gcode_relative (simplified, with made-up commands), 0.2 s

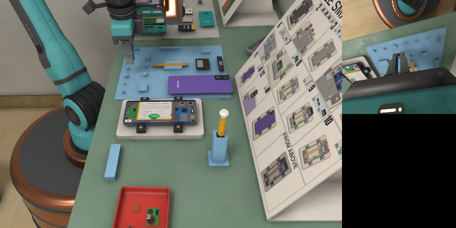R 294 -66 919, -1 5 -100, -35 93 5, 8. Camera 679 -702 1364, -30 69 -66, 93 37 -3

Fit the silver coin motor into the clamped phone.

G91 G1 X20.7 Y-37.2 Z-0.3 A1.1 B0.6 C0.0 S5.6
